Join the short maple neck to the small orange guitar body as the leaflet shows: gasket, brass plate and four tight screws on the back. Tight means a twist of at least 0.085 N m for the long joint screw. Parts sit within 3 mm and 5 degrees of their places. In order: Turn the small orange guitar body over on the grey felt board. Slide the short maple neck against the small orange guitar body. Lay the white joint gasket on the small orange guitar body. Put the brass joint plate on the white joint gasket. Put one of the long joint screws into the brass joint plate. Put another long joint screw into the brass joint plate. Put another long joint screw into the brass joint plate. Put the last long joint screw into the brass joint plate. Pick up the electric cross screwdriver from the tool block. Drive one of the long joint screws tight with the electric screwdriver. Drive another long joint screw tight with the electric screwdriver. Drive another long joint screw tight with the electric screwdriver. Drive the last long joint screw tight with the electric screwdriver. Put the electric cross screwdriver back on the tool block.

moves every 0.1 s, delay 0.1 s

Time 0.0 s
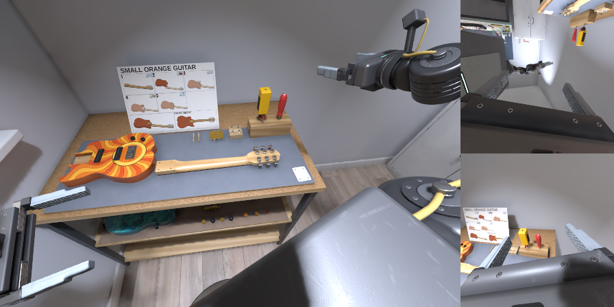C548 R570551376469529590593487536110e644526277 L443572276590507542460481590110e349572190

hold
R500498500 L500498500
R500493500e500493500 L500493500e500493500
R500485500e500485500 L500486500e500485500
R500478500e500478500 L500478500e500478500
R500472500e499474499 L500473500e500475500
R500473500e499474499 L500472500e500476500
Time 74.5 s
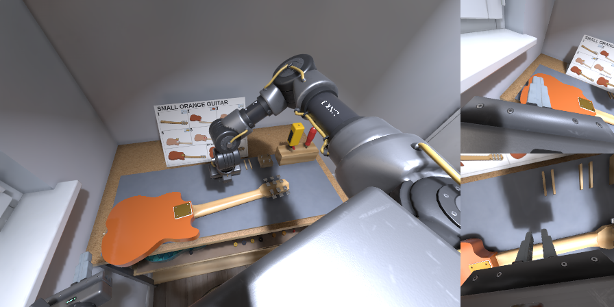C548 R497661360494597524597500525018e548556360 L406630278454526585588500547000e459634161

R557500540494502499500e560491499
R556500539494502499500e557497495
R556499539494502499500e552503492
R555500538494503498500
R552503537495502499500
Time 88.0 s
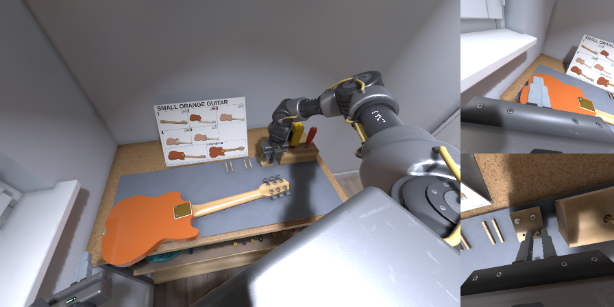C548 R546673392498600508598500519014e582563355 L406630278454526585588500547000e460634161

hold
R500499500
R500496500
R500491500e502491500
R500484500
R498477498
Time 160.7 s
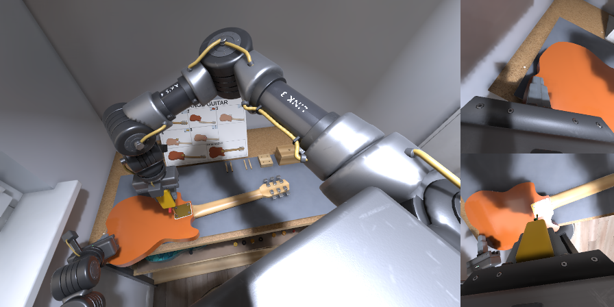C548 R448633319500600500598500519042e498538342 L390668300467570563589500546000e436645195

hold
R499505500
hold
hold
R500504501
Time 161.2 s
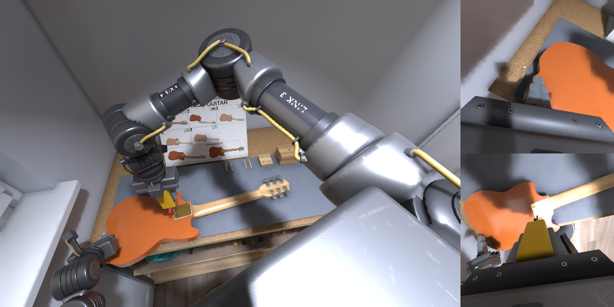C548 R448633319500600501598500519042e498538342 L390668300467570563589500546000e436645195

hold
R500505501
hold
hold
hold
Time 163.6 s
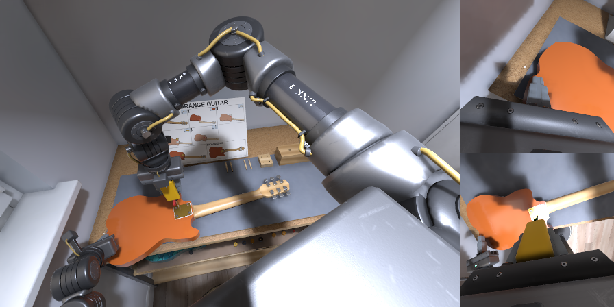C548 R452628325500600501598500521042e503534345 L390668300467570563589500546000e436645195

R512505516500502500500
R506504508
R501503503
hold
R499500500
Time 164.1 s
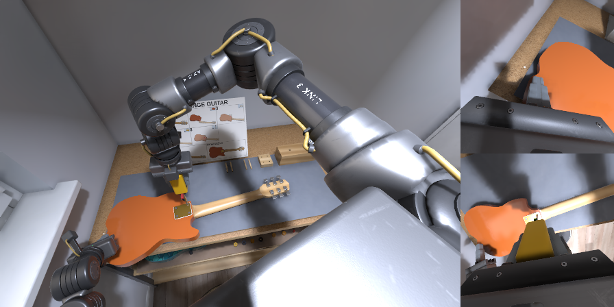C548 R456630330500600500598500519042e509536348 L390668300467570563589500546000e436645195

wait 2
R500500500
R500502500
R500504499
R500504500
R500505500
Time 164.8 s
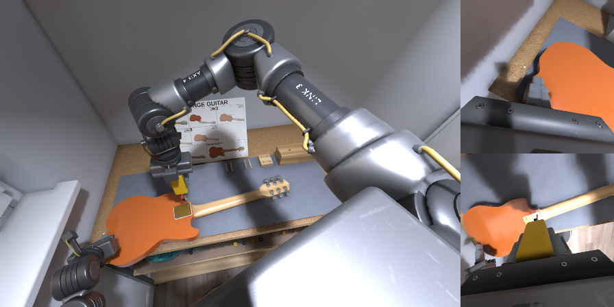C548 R456631330500600501598500519042e509536348 L390668300467570563589500546000e436645195

hold
hold
hold
hold
hold
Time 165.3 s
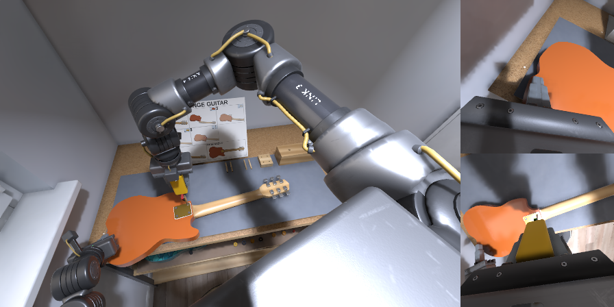C548 R456631330500600501598500519042e509537348 L390668300467570563589500546000e436645195

hold
R500505500
hold
hold
hold
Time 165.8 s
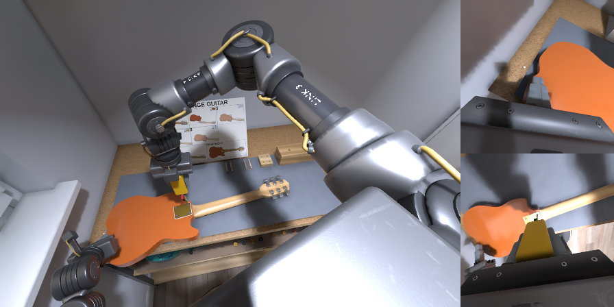C548 R456631330500600501598500519042e508537348 L390668300467570563589500546000e436645195

R500505501
hold
hold
R500505500
hold
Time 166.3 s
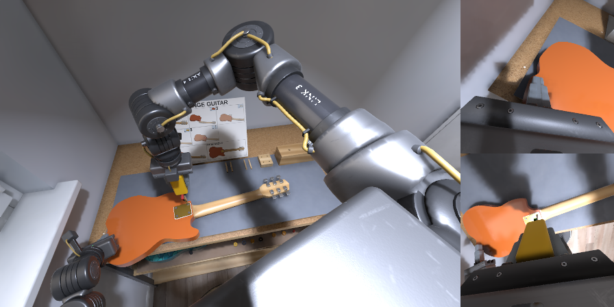C548 R456632331500600501598500519042e509537349 L390668300467570563589500546000e436645195

hold
hold
R500505500
hold
hold
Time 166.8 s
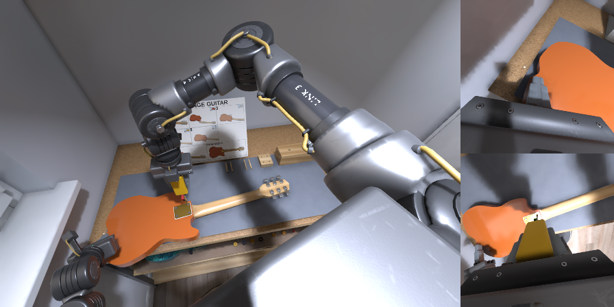C548 R456632330500600501598500519042e508537349 L390668300467570563589500546000e436645195

R500505501
hold
R500505500
R500505500
hold
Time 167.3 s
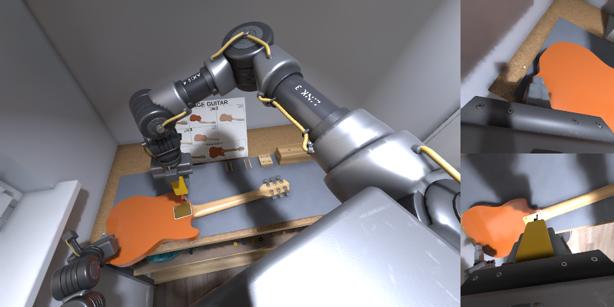C548 R456632330500600501598500519042e508537349 L390668300467570563589500546000e436645195

hold
R500505501
hold
R500505500
R500505500
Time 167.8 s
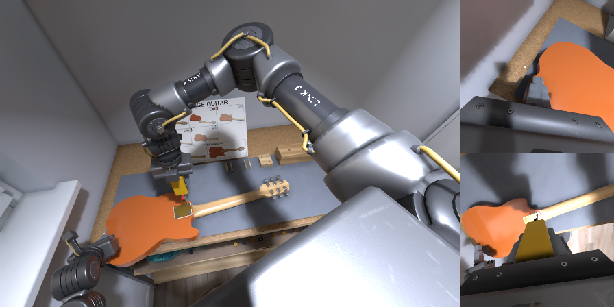C548 R456632331500600501598500519042e508537349 L390668300467570563589500546000e436645195

hold
hold
R500506500
hold
R500505500
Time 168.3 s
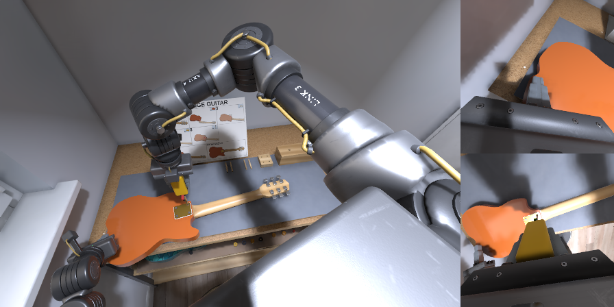C548 R456632330500600501598500519042e508538349 L390668300467570563589500546000e436645195

hold
R500505501
hold
hold
R500505500
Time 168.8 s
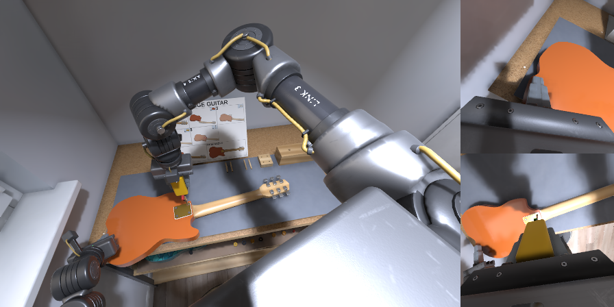C548 R456633331500600501598500519042e508538349 L390668300467570563589500546000e436645195

hold
hold
R500505500
hold
hold
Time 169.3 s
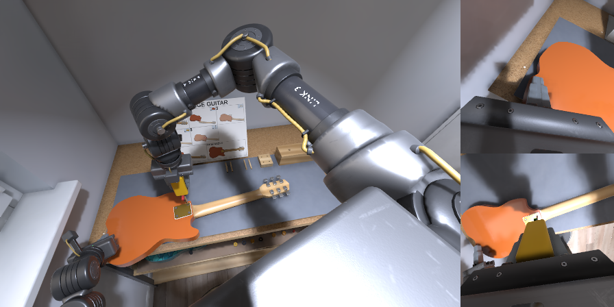C548 R456633330500600501598500519042e508538349 L390668300467570563589500546000e436645195

R500505501
hold
hold
hold
hold
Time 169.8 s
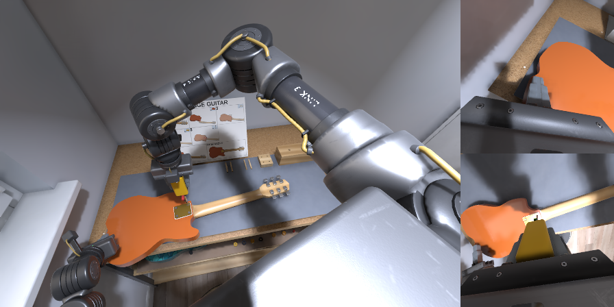C548 R456633331500600501598500521042e508538348 L390668301467570563589500546000e436645195

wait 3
R500506500
hold
R500505500
hold
hold
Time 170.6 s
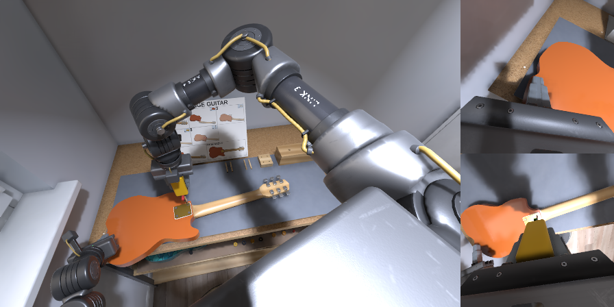C548 R456633330500600501598500520042e508538349 L390668300467570563589500546000e436645195

R500505501499501500500 L501503500
R500504501499500500500 L501502500
R500503500500499500500 L501500501
R500500500500498500500 L502497501
R501495501500497500500 L502492501
R504489502 L502486501
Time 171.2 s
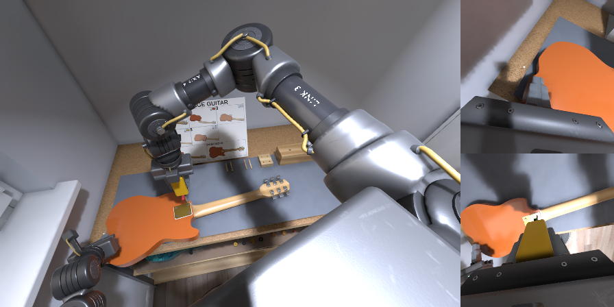C548 R457633330500600500597500523042e509538348 L391667300468571563589500546000e437645195

R513482508500500500500 L501479500501500500500
R525479514500502500500 L502473497502500501500
R541480524500503500500 L506469492505500503500
R553483530499503500500 L511468486508500504500
R561488536499503500500e564489516 L516467479513500506500
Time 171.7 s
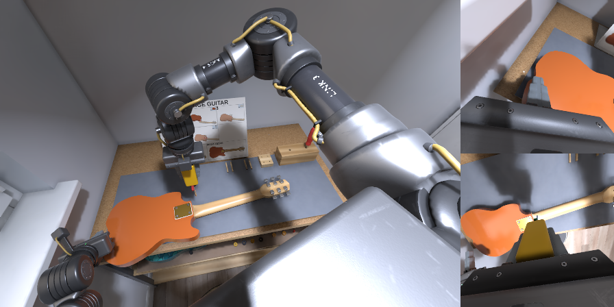C548 R471624339500600500598500521042e525532354 L393654298466566567589500546000e437644192

R564493537e566492512 L519466473516499508500e531494459
R564496537e566495508 L521466470517499509500e537490454
R565498537e566499504 L520465469518499510500
R564499538e565501500 L519466471518499509500
R563500538e561502496 L518469473516499508500
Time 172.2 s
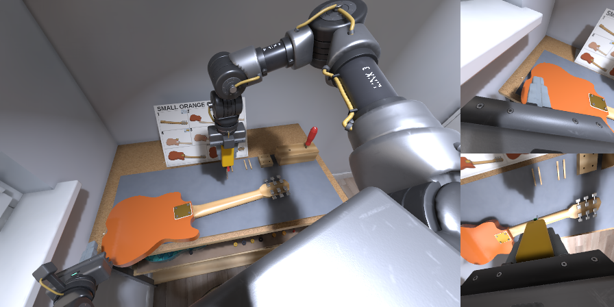C548 R498623356500600500598500519042e551529358 L401639286458543580589500546000e448641176

R563499538e558501492 L514476479513499507500
R563499538 L510484485509500505500
R563499538 L505492493
R563499538 L501497497502500501500
R564499538
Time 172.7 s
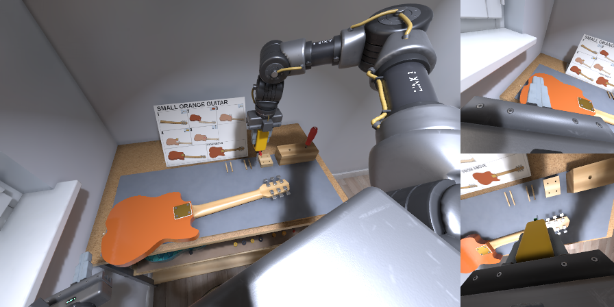C548 R529623375500600500598500519042e580531355 L406630278455526585588500547000e457634161

R562499537e531503488
R559500535e523502490
R552501531e516503493
R543503526e510505496
R534503521e505502498
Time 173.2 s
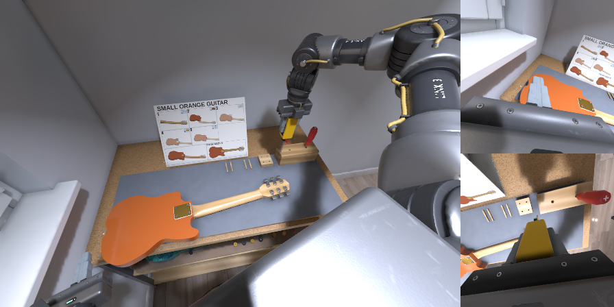C548 R558624392500600499598500519042e595534349 L406630278454526585588500547000e457634160

R526505517e501503500
R521504514
R515503509 L500500500
R510502506
hold
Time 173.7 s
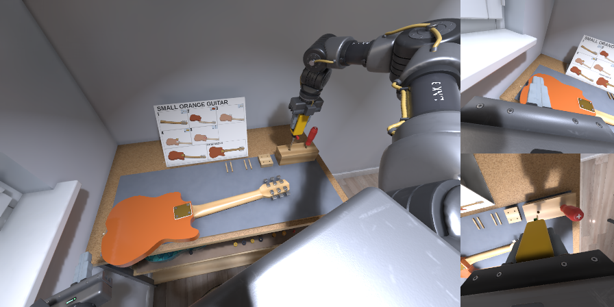C548 R569626399500600500598500519042e597535348 L406630278454526585588500547000e457634160

R501499501
hold
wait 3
R499498499
hold
hold
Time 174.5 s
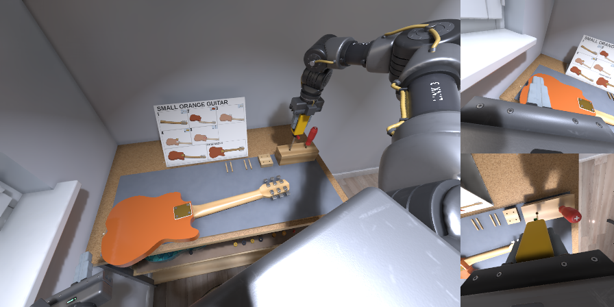C548 R570626400500600500598500519042e596536348 L406630278454526585588500547000e457634160

R500498499
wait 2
R500500500
R499501502
R499504503
R499505503
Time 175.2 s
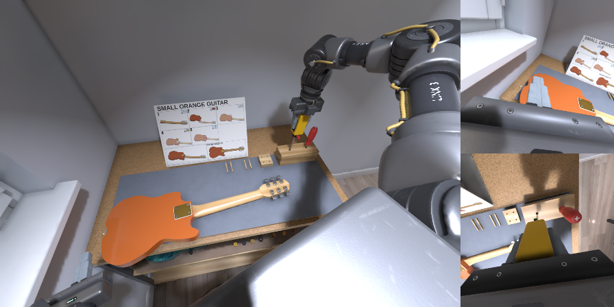C548 R570627400500600500598500519042e596536349 L406630278454526585588500547000e457634160

R499508502
R499510501
R500516499e500514502
R500521499
R500525499
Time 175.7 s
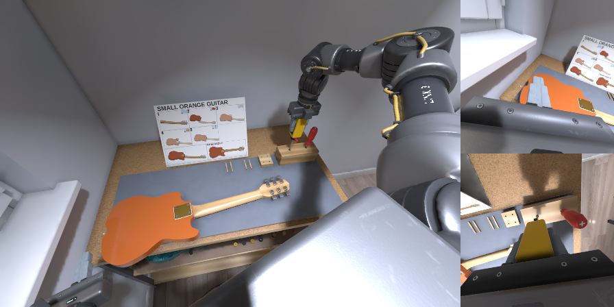C548 R570633401501600500598500519042e595539350 L406630278454526585588500547000e457634160

R500524500
R499520499e498515502
R499513499e498513501
R500508499
R500504499
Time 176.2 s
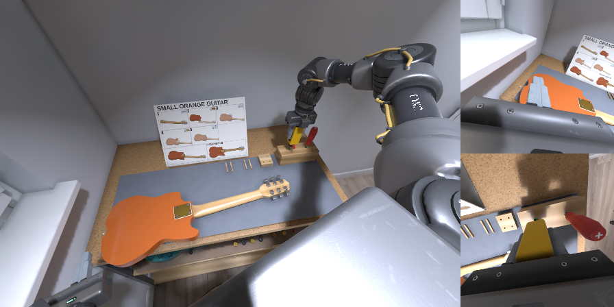C548 R570644401500600500598500519042e594548351 L406630278454526585588500547000e457634160

R500503499500500500500
hold
hold
hold
R500499499500500500518 L500500499500500500530
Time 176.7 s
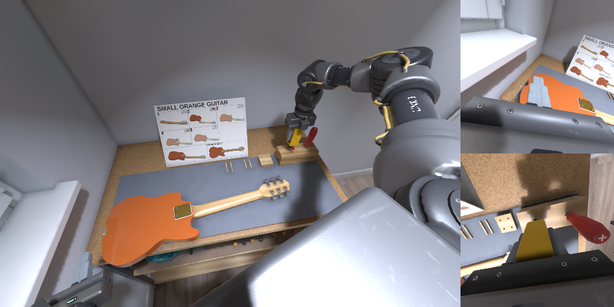C548 R570645401500600500598499519042e594548351 L406630278454526585588500547000e457634160

hold
hold
hold
hold
hold
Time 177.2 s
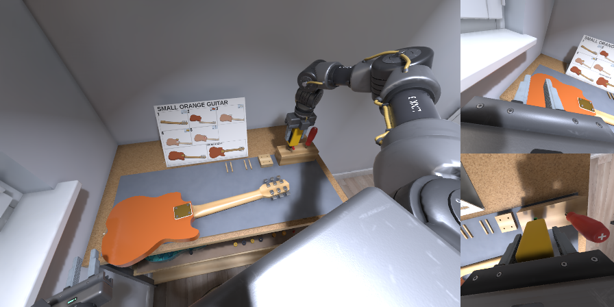C548 R570645401500600500598500519060e594548351 L406630278454526585588500547030e457634160

R500498500
R500494500
R499487500
R500479500
R500471500
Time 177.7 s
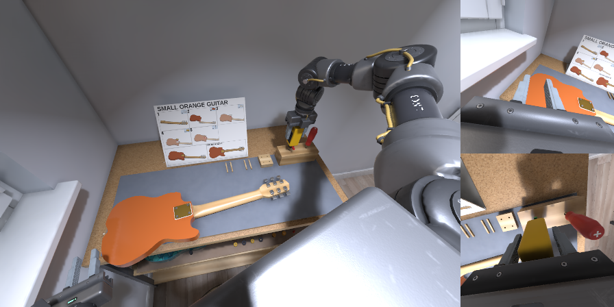C548 R570640401500600500598500519060e595546351 L406630278454526585588500547030e457634160

R500464499
R499463496501500500500
R500465491503500500500
R500472483506500501500
R501480472510500502500
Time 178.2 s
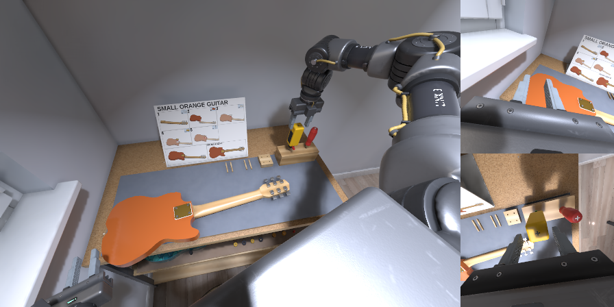C548 R570625399500600503598499519060e599540348 L407631278454526585588500547030e457634160

R501489462515500503500
R501495453519500504500
R500497453519500504500
R499498456517500504500
R498499467514500503500
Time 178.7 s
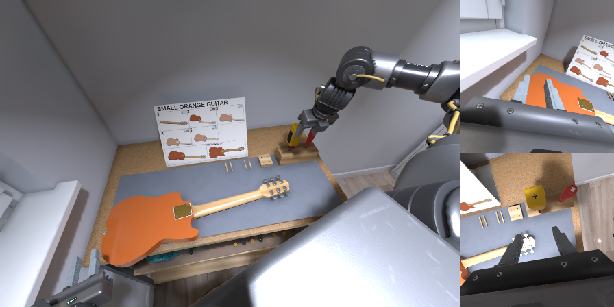C548 R570620378495594533598499518060e626546326 L406630278454526585588500547030e457634160

R498500477509499502500
R499500487505499501500
hold
hold
hold
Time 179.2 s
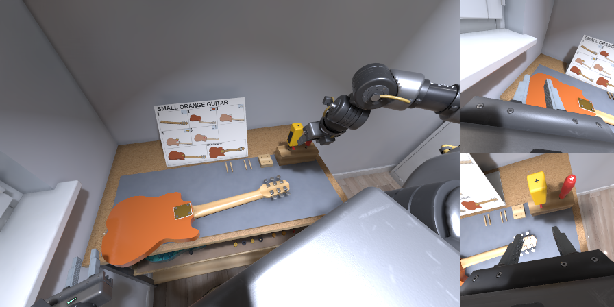C548 R570620371493590542598499519060e631550320 L406630278454526585588500547030e457634160

hold
hold
R500500500
R501501500
hold
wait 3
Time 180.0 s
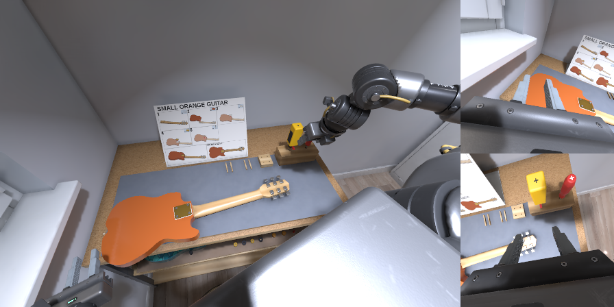C548 R571620371492591542598499519060e631550320 L406630278454526585588500547030e457634160

hold
hold
hold
hold
hold
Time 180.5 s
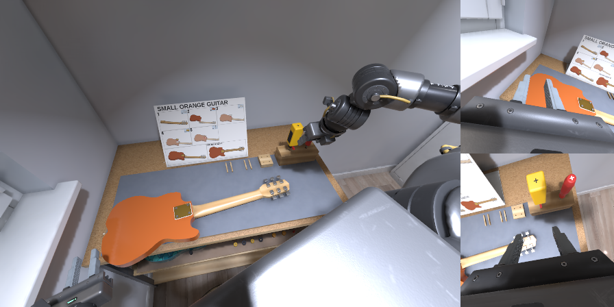C548 R571620371493591542598499519060e631550320 L406630278454526585588500547030e457634160

hold
hold
hold
hold
hold
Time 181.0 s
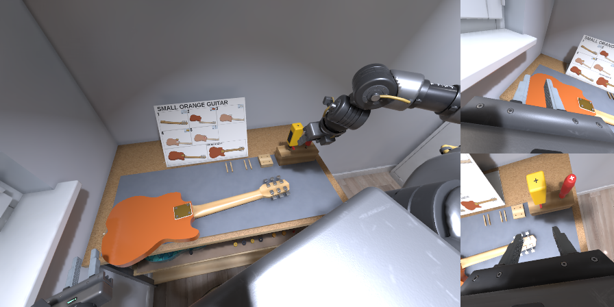C548 R571620371493591542598499519060e631550320 L406630278454526585588500547030e457634160

done
